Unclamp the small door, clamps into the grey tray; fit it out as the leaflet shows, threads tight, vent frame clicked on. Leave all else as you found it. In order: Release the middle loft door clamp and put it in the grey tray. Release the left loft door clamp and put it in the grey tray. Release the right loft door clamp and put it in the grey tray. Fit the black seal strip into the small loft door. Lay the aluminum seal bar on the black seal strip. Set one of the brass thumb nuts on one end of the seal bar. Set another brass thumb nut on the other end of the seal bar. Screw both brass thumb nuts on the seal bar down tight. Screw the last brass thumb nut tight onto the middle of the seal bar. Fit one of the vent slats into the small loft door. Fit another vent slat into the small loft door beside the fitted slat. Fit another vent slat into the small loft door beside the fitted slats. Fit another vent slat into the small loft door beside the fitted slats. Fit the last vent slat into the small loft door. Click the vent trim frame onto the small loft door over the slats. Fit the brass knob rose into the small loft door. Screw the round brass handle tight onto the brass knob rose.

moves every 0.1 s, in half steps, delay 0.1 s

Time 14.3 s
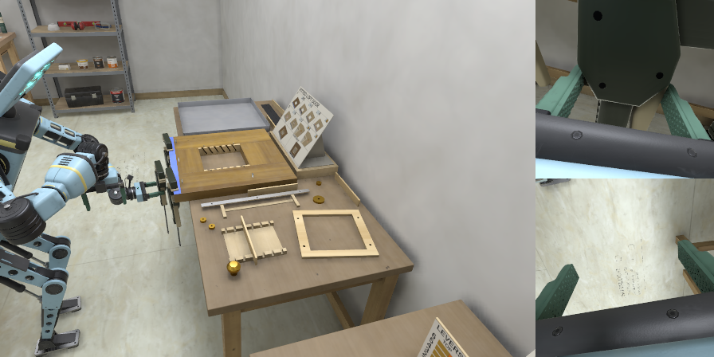C533 R358698500500600500593500537110e337654426 L368755613592502540540501408082e274711637

L414470512507504519500e453476572
L418454543512504530500e448448591
L421444561514504535500e442428598
L423438571515506537500e435416596
L421440572513508538500e425410588
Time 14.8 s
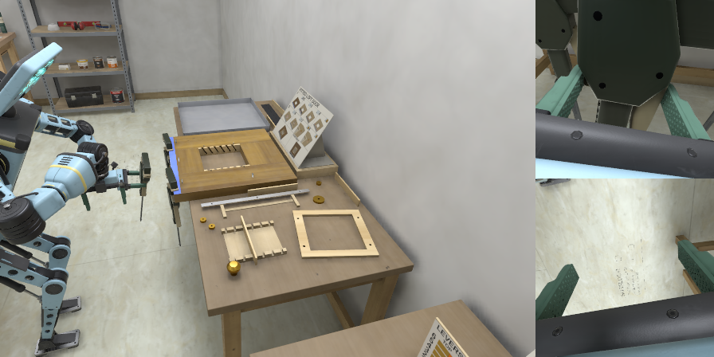C533 R358698500500600500593500537110e337654426 L345746621590522537533519408082e261701658

L420440570513510538500e416406576
L423438571513512538500e405400565
L427438578513516540500e389398552
L436438583511516539500e383402535
L458442585508518538500e393416518
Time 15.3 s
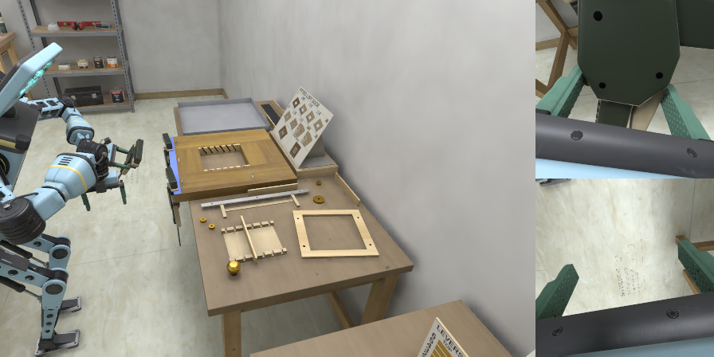C533 R358698500500600500593500537110e337654426 L324731641579553531508541409082e236675677

L481446589507518534500e412434506
L502448592505518530500
L514452591505520528500
L521452591503520529500
L524452594503520529500
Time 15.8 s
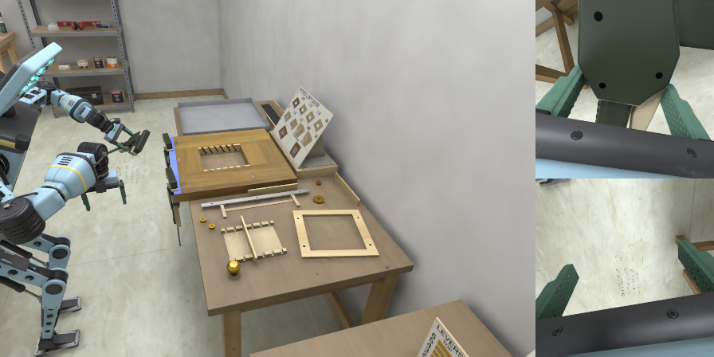C533 R357698500500600500593500537110e337654426 L322719666561576522475545414082e217658680

L525452596502522527500
L525454597501526530500
L525452597499526530500e558470501
L522454590498524527500e570472498
L520456584499522524500e576478492
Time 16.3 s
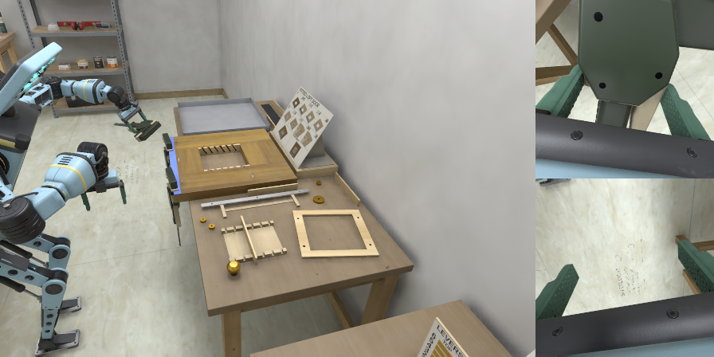C533 R357698500500600500593500537110e337654426 L328708693539591511443533425082e228651680

L517464575498520522500e577482487
L517466564498518518500e575482483
L514470559498516516500
L512472551498514516500
L509480544499512513500
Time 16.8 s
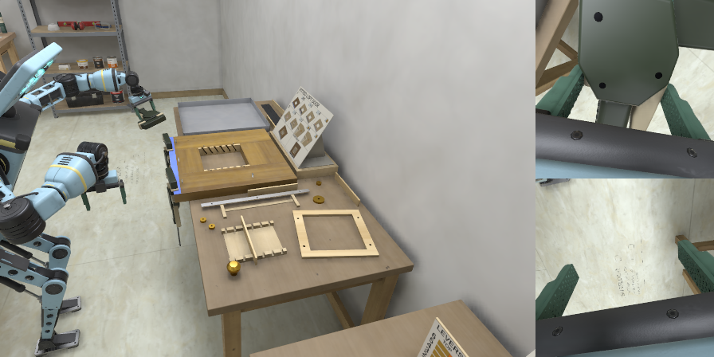C533 R357698500500600500593500537110e337654426 L333699711521598503425518437082e250646676

L505486530501508508500
L501492513
hold
L497496499497498499500
hold
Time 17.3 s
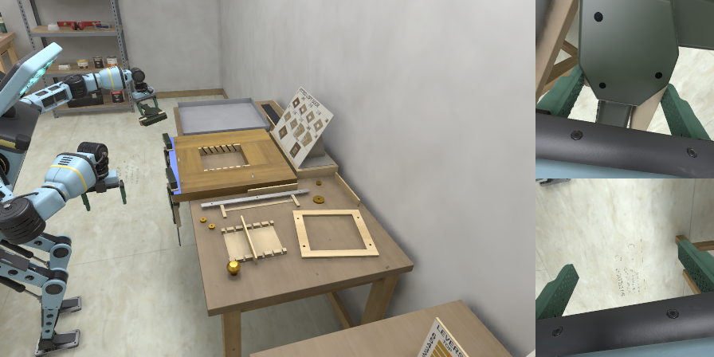C533 R357698500500600500593500537110e337654426 L334697717515599503421514441082e262646671

hold
L499496498497500499500 B501501499
B505504498
B510507495
B515511493
